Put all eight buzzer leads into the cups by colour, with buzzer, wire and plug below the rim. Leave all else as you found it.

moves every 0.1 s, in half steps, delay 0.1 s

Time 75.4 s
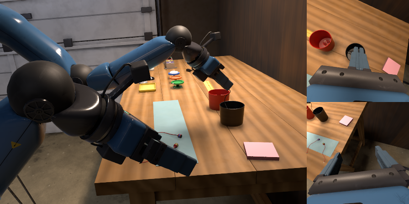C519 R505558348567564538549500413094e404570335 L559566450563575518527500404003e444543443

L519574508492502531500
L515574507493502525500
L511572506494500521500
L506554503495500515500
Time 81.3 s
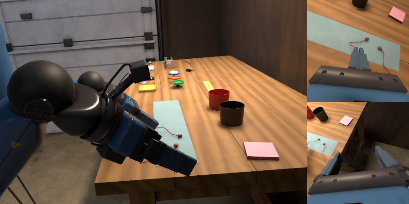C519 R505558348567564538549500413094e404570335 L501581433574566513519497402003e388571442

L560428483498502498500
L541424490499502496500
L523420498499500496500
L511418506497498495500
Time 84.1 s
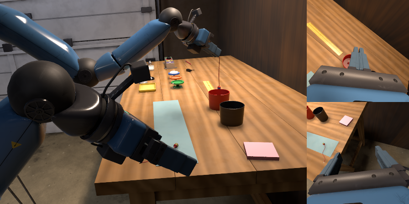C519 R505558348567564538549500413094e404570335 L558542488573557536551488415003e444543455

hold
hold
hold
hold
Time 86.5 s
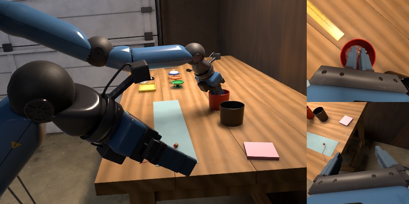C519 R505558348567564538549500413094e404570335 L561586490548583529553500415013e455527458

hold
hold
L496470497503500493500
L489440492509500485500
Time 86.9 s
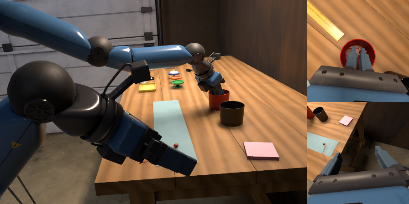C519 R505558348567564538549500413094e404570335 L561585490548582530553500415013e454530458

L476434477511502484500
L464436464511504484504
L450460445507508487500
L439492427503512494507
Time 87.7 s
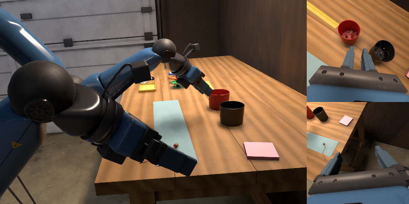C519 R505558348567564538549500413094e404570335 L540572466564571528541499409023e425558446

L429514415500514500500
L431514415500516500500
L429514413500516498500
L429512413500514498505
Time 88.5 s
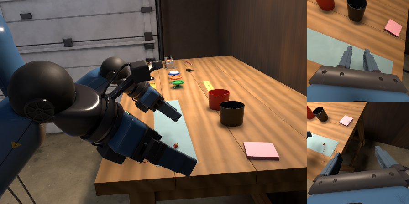C519 R505558348567564538549500413094e404570335 L509577428571569514520500402034e396569439

L429512413500516498500
L429512413500514498500
L433512418500514498500
L439510425500512498503
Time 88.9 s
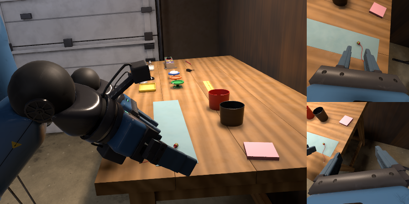C519 R505558348567564538549500413094e404570335 L494580410573568507509500400037e385571441

L452508442500510500500
L468506463500508500500
L485504481
L495502493
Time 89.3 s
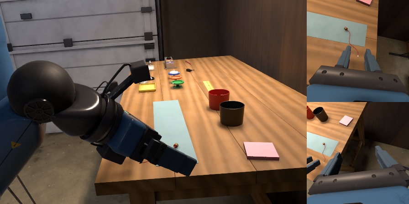C519 R505558348567564538549500413094e404570335 L484581399574567502503501400040e381571442

hold
hold
L506518499500500502478
L512536500
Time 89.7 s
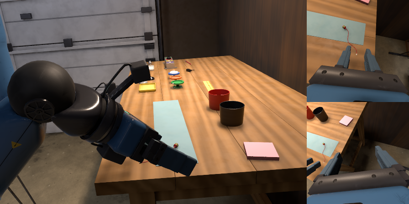C519 R505558348567564538549500413094e404570335 L485583398574568502503500400040e382571442

L514540501
L512536500
L508526500498500500500
L504516501
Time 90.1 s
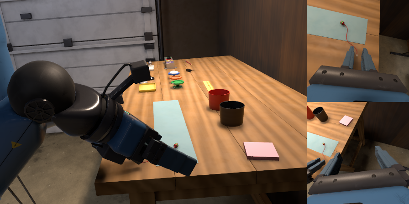C519 R505558348567564538549500413094e404570335 L487591398573568502503500400018e381571442

L500508500
hold
hold
L500502500500500500482
hold
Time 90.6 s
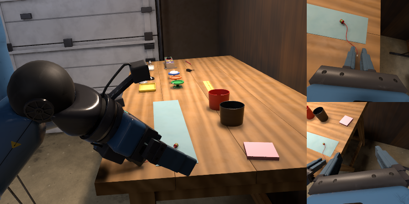C519 R505558348567564538549500413094e404570335 L487592398574567502503500400018e381571443

hold
hold
hold
hold
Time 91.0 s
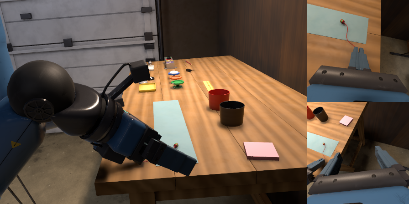C519 R505558348567564538549500413094e404570335 L487592398574567502503500400003e381571443

hold
hold
L511488508
L523474517498496500500
L543456533498490498500
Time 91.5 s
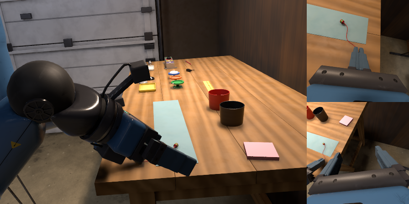C519 R505558348567564538549500413094e404570335 L489590400574567502503499400003e383571442

L559444544499488496500
L567438552498486498500
L565436551498486498500
L553432541499490496500
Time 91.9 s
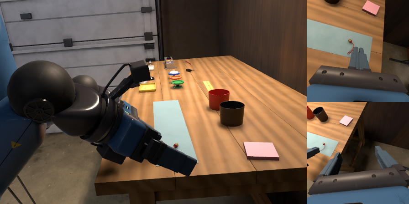C519 R505558348567564538549500413094e404570335 L502578409575566508513497401003e394570437

L537428530499494496500
L521422518498496498500
L512420512498498498500
L513420519499498496500
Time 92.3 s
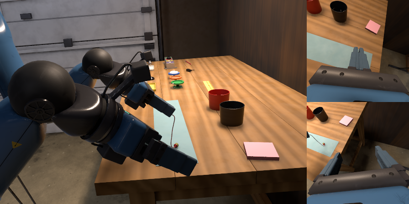C519 R505558348567564538549500413094e404570335 L509562415576565510517496401003e404567434

L519424528498496498500
L526434542498492498500
L536446556498490498500
L545462570498486498500
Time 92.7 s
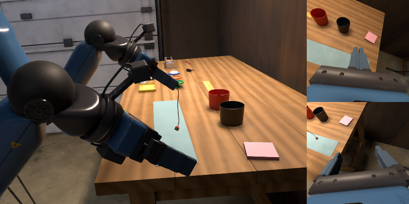C519 R505558348567564538549500413094e404570335 L514546423577563512521494402003e415563434

L552476579499484496500
L555488586499484496500
L556496588499484496500
L558498591499484496500
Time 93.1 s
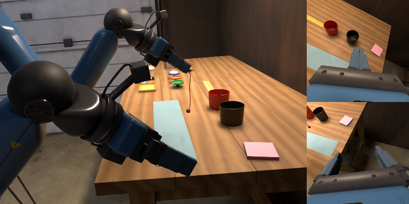C519 R505558348567564538549500413094e404570335 L526541440576562520532492405003e424559438

L558500591499486496500
L558500591499486496500
L558500591499486496500
L558500589499488496500
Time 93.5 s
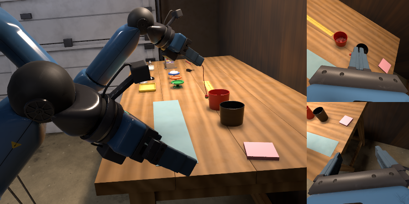C519 R505558348567564538549500413094e404570335 L540542461575560528542490410003e433553445

L557500586499490496500
L550498577499490496500
L544498568501492496500
L534498554500494498500
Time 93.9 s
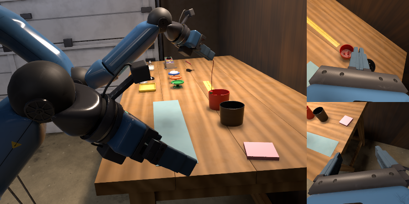C519 R505558348567564538549500413094e404570335 L552541479574558533549488413003e440547452

L527500540500494498500
L517500526
L511498516500498500500
hold
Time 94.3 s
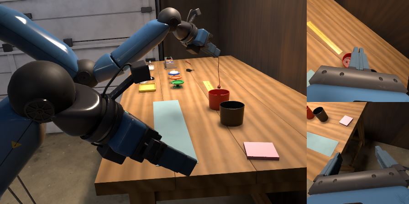C519 R505558348567564538549500413094e404570335 L557542487573558536551488415003e444543455

hold
hold
hold
L500500500
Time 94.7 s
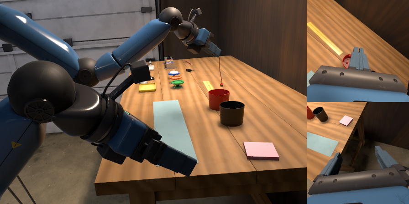C519 R505558348567564538549500413094e404570335 L557541487573558536552488415003e444543455

hold
hold
hold
hold
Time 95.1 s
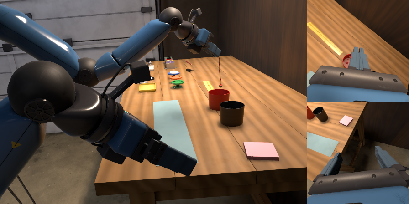C519 R505558348567564538549500413094e404570335 L558542487573558536552488415003e444543455

hold
hold
hold
hold
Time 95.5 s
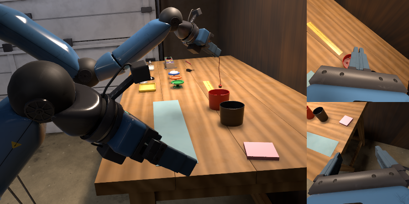C519 R505558348567564538549500413094e404570335 L558542487573558536552488415003e444543455

hold
hold
hold
hold
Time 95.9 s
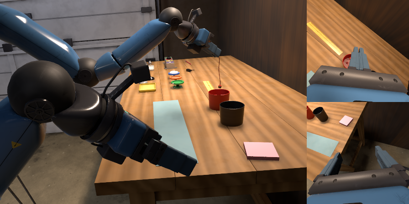C519 R505558348567564538549500413094e404570335 L558542487573558536552488415003e444543455

hold
hold
hold
hold
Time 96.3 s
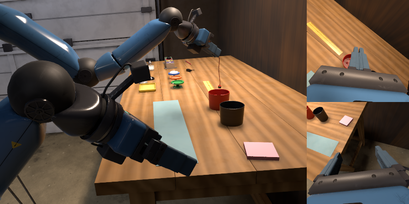C519 R505558348567564538549500413094e404570335 L558542487573558536552488415003e444543455

hold
hold
L494528497502500509500
L491560492505500517500
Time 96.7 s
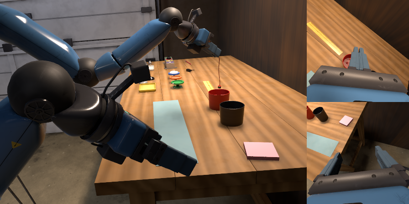C519 R505558348567564538549500413094e404570335 L557542487573558536552488415003e444543455

L493586493504502523500
L498602498501502527500
L511606508495500526500
L522602514489500524500
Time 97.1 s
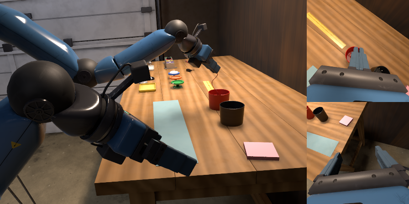C519 R505558348567564538549500413094e404570335 L557562486561570537552500415003e445541454

L522594514488500522500
L516582511489500516500
L509560506492500511500
L502538502495500507510
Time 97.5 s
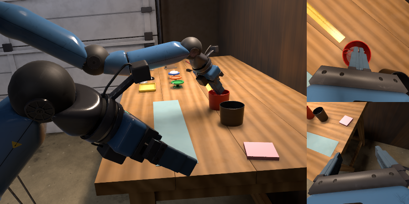C519 R505558348567564538549500413094e404570335 L561583489550581531552501415003e454529458

L500518502
L500504502498500502500
L500498500
hold
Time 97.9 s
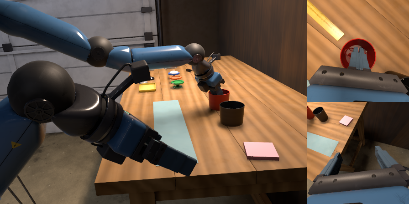C519 R505558348567564538549500413094e404570335 L561586490548583529552500415009e455527459

hold
hold
hold
L496472497503500493500
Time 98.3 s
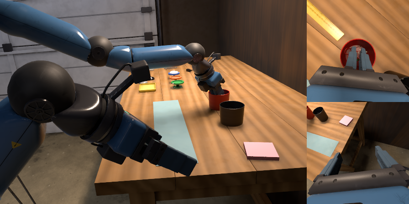C519 R505558348567564538549500413094e404570335 L561586490547583529552500415013e455527459

L491444492509500485504
L481428480512500482500
L474422466512498482520
L464440442509494487500
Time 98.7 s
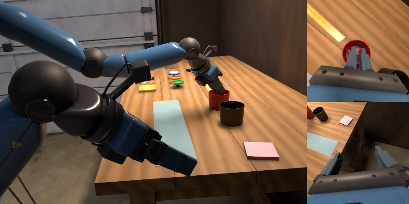C519 R505558348567564538549500413094e404570335 L559574487556575534552500415022e446541454

L460464423506492491518
L460478413505490495500
L458482412505490497516
L458480412505492495500
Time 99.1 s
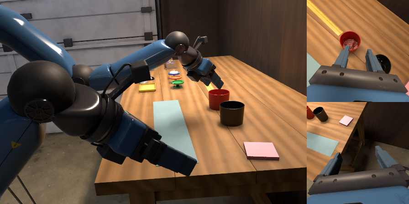C519 R505558348567564538549500413094e404570335 L550566470559570541557500418054e438549444

L458482412505492495516
L456482412503490496500
L458480412503490496514
L461482417503492496500
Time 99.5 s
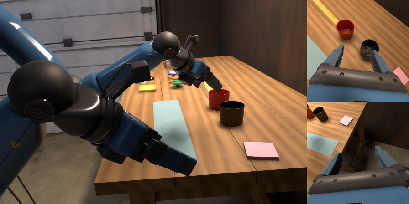C519 R505558348567564538549500413094e404570335 L540561451558567546562500422083e432553434

L465484428503492496504
L473488448502494498500
L484494468502498498500
L493498484
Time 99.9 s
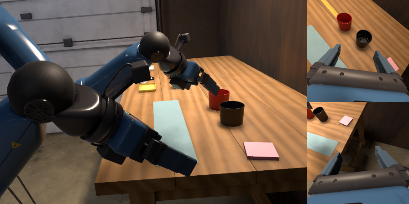C519 R505558347567564538549500413094e404570335 L533558437558564550566500425094e430554429

hold
L500498500
hold
hold
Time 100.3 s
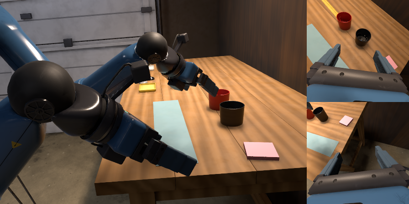C519 R505558348567564538549500413094e404570335 L533558436558564551566500425094e430554428

hold
hold
hold
hold
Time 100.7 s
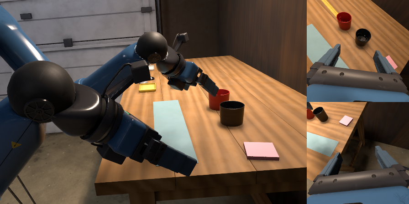C519 R505558348567564538549500413094e404570335 L533558436558564551566500425094e430554428

hold
hold
hold
hold
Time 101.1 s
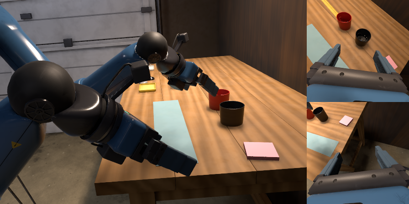C519 R505558348567564538549500413094e404570335 L533558436558564551566500425094e430554428

done
